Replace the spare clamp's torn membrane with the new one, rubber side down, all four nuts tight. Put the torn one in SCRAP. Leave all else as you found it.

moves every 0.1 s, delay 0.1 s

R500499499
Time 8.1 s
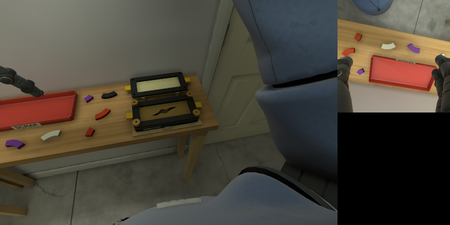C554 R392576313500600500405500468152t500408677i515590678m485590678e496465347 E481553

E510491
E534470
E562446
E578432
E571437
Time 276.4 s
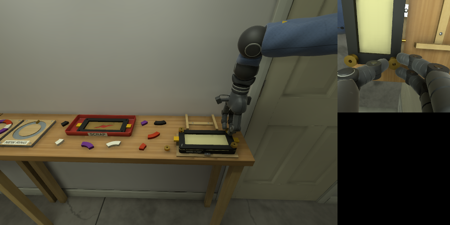C535 R565617385500600500501500600014t500478676i515515678m485515678e648504320 E502535

R500498499501462500500t500496500i500505500m500505500
R499498499501453500500t500495500i500509500m500510500e498495499
R499498499500451500500t500498500m500508500
R499498499500451500500e497493499
R498499499501451500500i500502500
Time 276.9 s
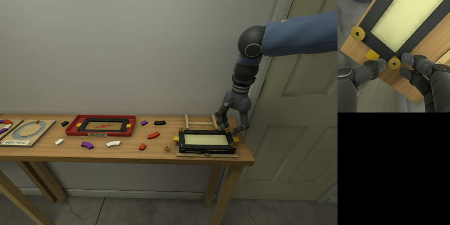C535 R565617385500600500428500569028t500474676i515524678m485524678e647500319 E502535

R498499499501451500500e496493499
R499499499500453500500e499499500
R499497500500455500500
R499499499500454500500
R499498499501452500500
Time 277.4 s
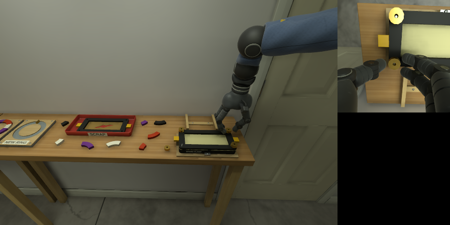C535 R565617385500600500401500489028t500474676i515525678m485525678e645497319 E502535

R499499499501451500500e498494498
R499498499500452500500
R498498499500452500500e496493499
R499499500500451501500
R499499499500451500500e496492499
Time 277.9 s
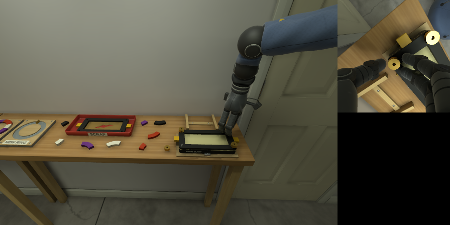C535 R565617385500600500447500415028t500474676i515525678m485525678e644493318 E502535

R499499499501451500500
R498498499501451500500e495491498
R499498499500451500500
R499498499500452500500e495492499
R498499499501451501500
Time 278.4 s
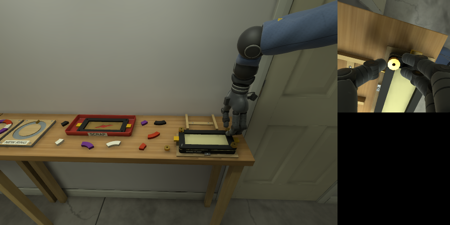C535 R565617385500600500535500406028t500474676i515525678m485525678e640488317 E502535

R499498498501451501500e495491497
R499498499500451500500
R499498499500452500500
R498499499501451501500e495492498
R499499498501451501500
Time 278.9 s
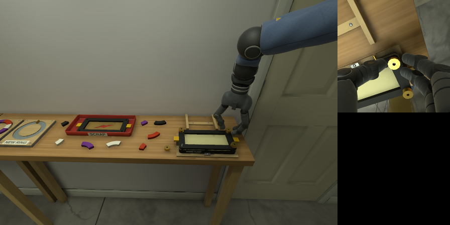C535 R565617385500600500595500470028t500474676i515525678m485525678e637483316 E502535

R499498498501451500500
R499498499500452500500e492492499
R499498500500451500500
R499499499500453500500e492491499
R499499499501469500500
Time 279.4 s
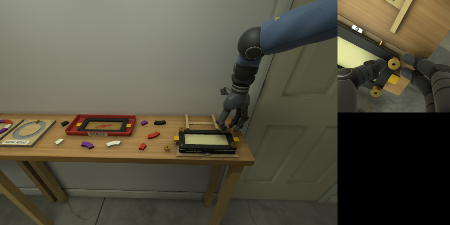C535 R564617385500600500583500556028t500474676i515525678m485525678e632477315 E502535

hold
R499498499500498500500
hold
hold
R499499499t500503500i500498500m500496499e505507502
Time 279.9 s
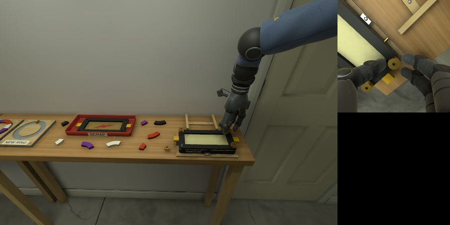C535 R565617385500600500576500564028t500474676i515525678m485525678e631476314 E502535

R499500499t500504500i500496500m500494499e509511503
Rm500494500e507509503
Rt500504500i500496500m500495500
R498499499500500500500t500499500i500496500m500496500
Rt500499500i500496500m500495500
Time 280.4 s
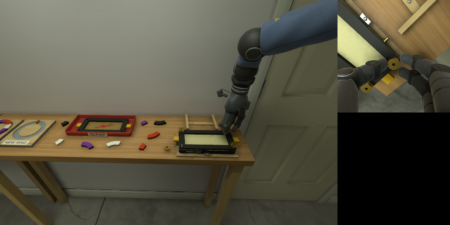C535 R565617385500600500577500564018t500478676i515520678m485518678e633478315 E502535

Ri500496500m500495500
Ri500496500m500500501
Ri500496500m500501500
R499499499500504500500i500499500
R499499499500521500500t500505499i500497499m500494498e516521504
R499498499500539500500t500508498i500495498m500492498
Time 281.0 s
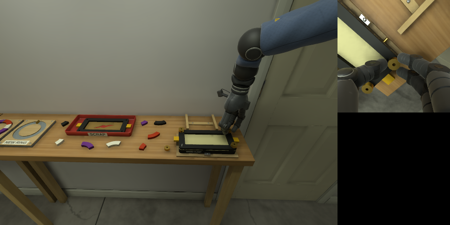C535 R565617385500600500584500554017t500477676i515516678m485517679e636481316 E502535

R500499499500548500500t500508497m500491497
R499498499500550499500t500509497i500494498m500491497
R499498499499550499500t500511496i500493497m500490496
R499499499499550500500t500513495i500492496m500489495e506511503
R499498499500550500500t500515494i500490496m500487495
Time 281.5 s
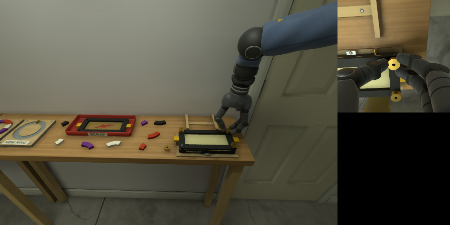C535 R565617385499600500594501467013t500479676i515514677m485515678e641489317 E502535

R499498499500550499500
R499498499499550499500e505512504
R499498499499550499500
R499498499500550499500i500491497e505510502
R499498499500550500500
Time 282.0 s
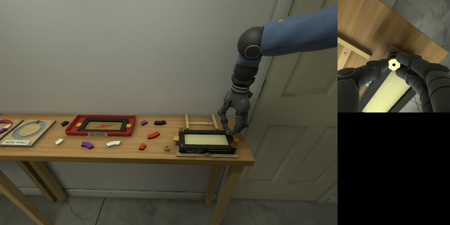C535 R565617385500600500530500405012t500479676i515514677m485514678e644494318 E502535

R499498499500550500500e505510502
R500498499499549499500
R499498499499548499500
R499498499500548500500t500515494m500486494e504510502
R500498499500548500500
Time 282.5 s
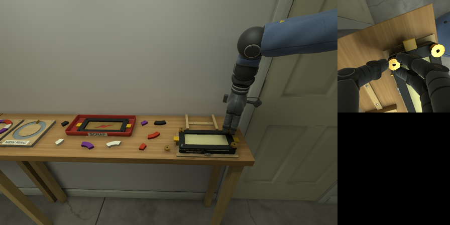C535 R565617385500600500443500418012t500480676i515514677m485515678e646499319 E502535

R499498499500547500500
R499498499499548499500e503509503
R499498499499548499500
R499498499500548500500e504508501
R500498499500548500500
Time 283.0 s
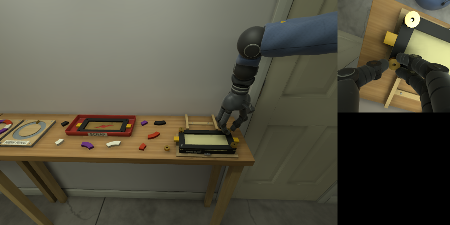C535 R565618385500600500400500492012t500480676i515514677m485515678e648503320 E502535

R500498499500548500500e503508501
R499498500500539500500
R499498500500520500500t500513495i500491496m500484493
R500499500500506500500
hold
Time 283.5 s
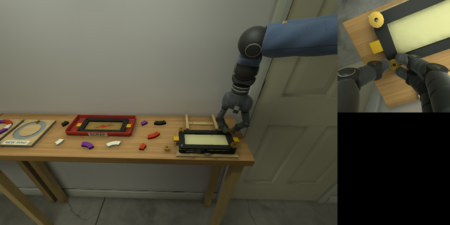C535 R565617385499600500410499544009t500481675i515512677m485514678e649505320 E502535

hold
R499499500500520499500
R499499500500540499500e502507502
R499500500500534500500
R500500499500515500500i500494498m500485494
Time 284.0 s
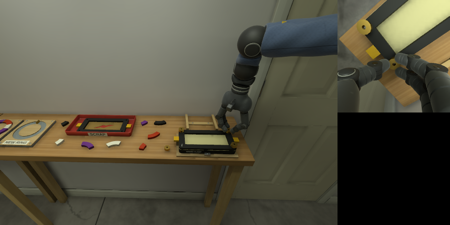C535 R565617385500600500433500574008t500481675i515511676m485514678e650507321 E502535

hold
hold
R500500500t500508497i500497499m500490496e499497499
R500499500t500502499i500499499m500498499e498492498
Rt500499500i500501500m500501500e497491498
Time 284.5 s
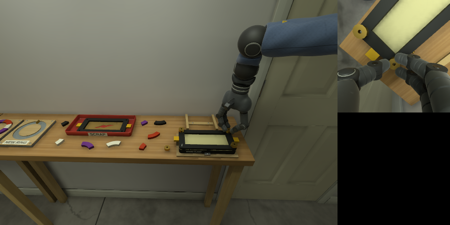C535 R565617385500600500435500576009t500481675i515511676m485514678e649505320 E502535

R500497500t500498500i500503500m500502500e498491497
R500490499t500497500i500504500m500503500e498491496
R497483499500497500500t500494500i500508500m500507499
R485483496500478500500t500492501i500513501m500511500
R469488492501458500500t500494501e482486508
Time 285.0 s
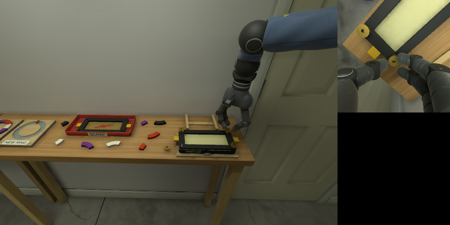C535 R562612385500600500426500568023t500475675i515519676m485521678e646499319 E502535

R452493489501447500500i500508501e471483516
R442495487500446500500i500504501m500503500e464484521
R438497486500446500500e459485523
R438499485500447500500e457486522
R438498485500447501500e455487521
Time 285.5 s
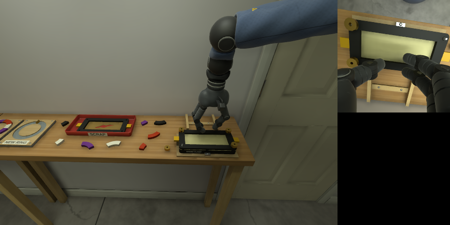C535 R533610378501600500403501476033t500472676i515527678m485528678e625489330 E502535

R438498485500446501500e457494523
R438499485500446501500
R439501486500447501500
R449503489500447501500e458493513
R462506491500450501500e467495509
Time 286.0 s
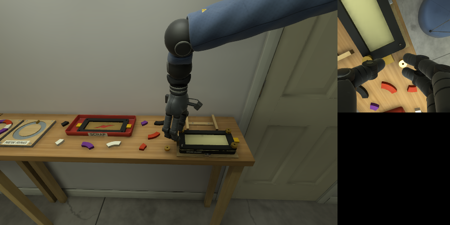C535 R500612371501600500477500403033t500472676i515527678m485528678e600484340 E502535

R480513494500469501500e482503508
R494520497500489501500
R500524499
R500522500
R499513499
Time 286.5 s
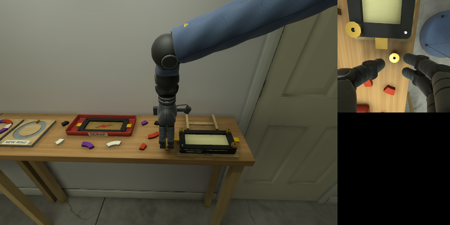C535 R497622370500600500496500400033t500472676i515527678m485528678e594489345 E502535

hold
hold
R499498499
R499500500t500503500i500496500m500496500
R499505500500499500500t500504500m500495500
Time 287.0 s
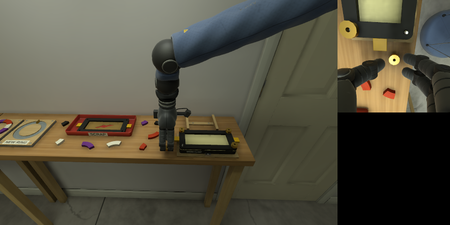C535 R497623370500600500495500400032t500472676i515526678m485527678e594490345 E502535

R499510500i500495500
R499511500t500504500i500495500m500495500
R499509499t500504500i500495500m500495500
R499506499i500495500m500495500
R499503499t500504500i500495500m500495500e498501501
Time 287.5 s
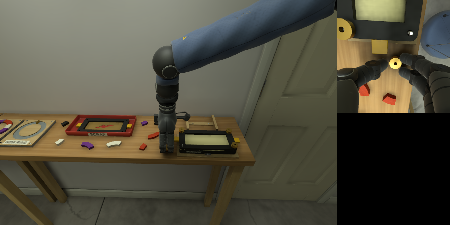C535 R497628370500600500496500400018t500478676i515519678m485520678e593493347 E502535

Rt500504500i500495500m500495500
Ri500495500m500495500
Rt500499500i500499500m500499500
R499499499t500505498i500496498m500497498
Rt500510496i500493497m500493497
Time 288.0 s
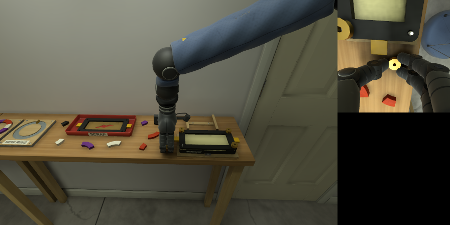C535 R497628370500600500496500400014t500479676i515516678m485516678e593492347 E502535

Rt500514494i500491496m500491496
Rt500513495
R499498499i500491497m500491497
R499495499
R499490499
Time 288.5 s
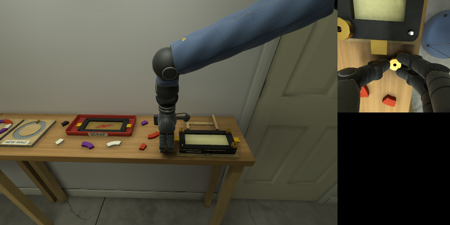C535 R497628370500600500496500400011t500482676i515515678m485516678e593492347 E502535

R499481499
R499472499
R499468499
R499469499500497500500
R502478498500480500500e501483488
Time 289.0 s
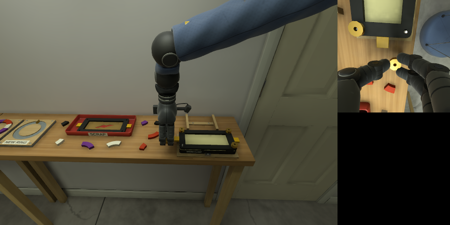C535 R497615370499600500498500400011t500482676i515515678m485516678e595485342 E502535

R504487498500461500500e499483489
R506494496500453500500e500486490
R508496496500451500500e503489491
R510498496500451500500e504490491
R509498495500451500500e504490491
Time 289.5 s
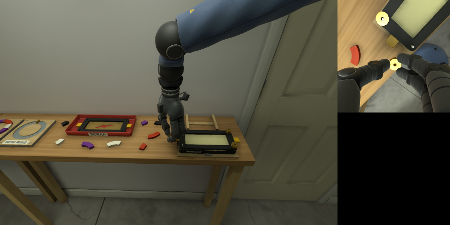C535 R501611369500600500572500430011t500482676i515515678m485516678e596476336 E502535

R510499494500451500500e504490491
R509499495500451501500e504490490
R509499496500452501500e504490491
R509498495500451500500e503490491
R509499495500451500500e503491491
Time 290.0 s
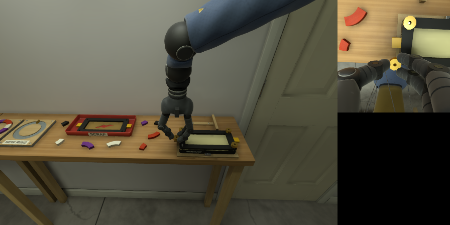C535 R507611366500600500597500522011t500482676i515515678m485516678e597470331 E502535

R509500495500451500500e503492491
R510500495500451501500e503491491
R508501496500451501500
R506504497501452500500
R503505498501464500500
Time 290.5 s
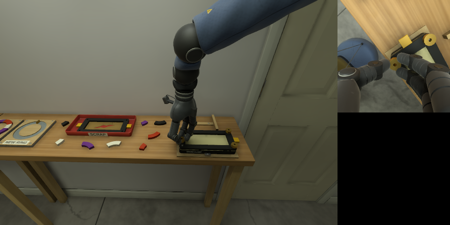C535 R512613365500600500544500590011t500482676i515515678m485516678e597465326 E502535

R500504498500483500500
hold
R499500499
hold
R499499499
hold
R499500499i500490496
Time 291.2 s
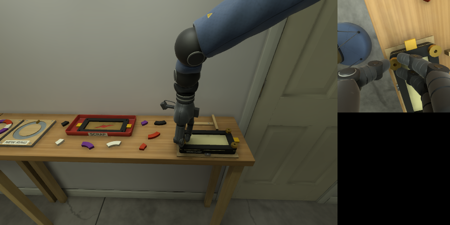C535 R512614365500600500537500593011t500482676i515515678m485516678e597466327 E502535

R499502500
R499503500
R499504499
R499504499
R499503499
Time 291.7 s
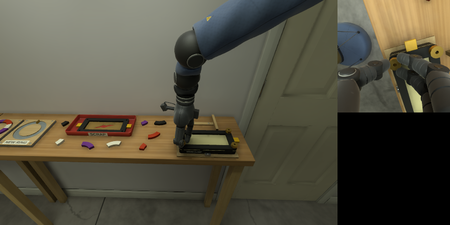C535 R512617365500600500537500593011t500482676i515515678m485515678e596467328 E502535

R499501499
Re499500500
hold
hold
R499500500500520500500t500513495m500490496e516521512
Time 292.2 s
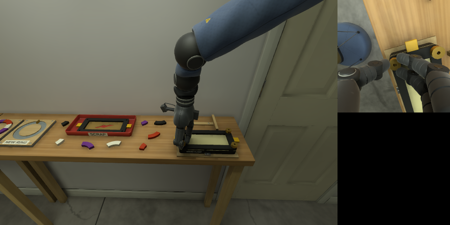C535 R512617365500600500537500593011t500482676i515514677m485515678e596467328 E502535

R499499500500540500500i500490496
R499500500500548500500m500489496
R498500500500549499500t500514494m500490496
R498499500500550499500
R499499500500550499500e507512506
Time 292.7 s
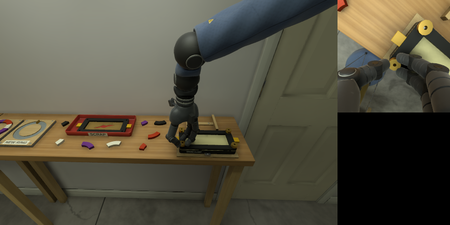C535 R512617365500600500593500536010t500482676i515514677m485515677e603477333 E502535

R499499500500549499500
R499499500500548499500e506511505
R500500500500549499500
R500500500500549499500e507511505
R500499500500549499500
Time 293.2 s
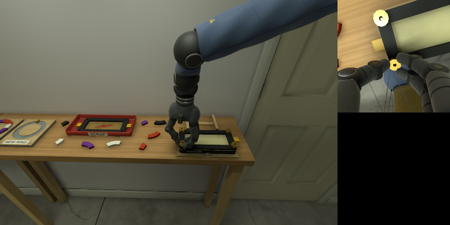C535 R512617366500600500580500441010t500482676i515514677m485515677e606482336 E502535

R500499500500549499500e506510505
R500500499500549499500
R500500499500549499500e506511505
R500499499500549500500
R500499499500548499500e506510504
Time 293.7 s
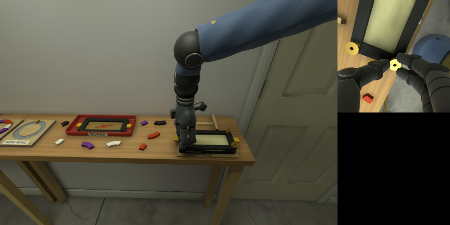C535 R512617366500600500511500401010t500482675i515514677m485515677e610487338 E502535

R500500499500549499500
R499499499500549499500e505510504
R499499499500548500500
R499500499500546500500e505509503
R499500499500545499500e500501501
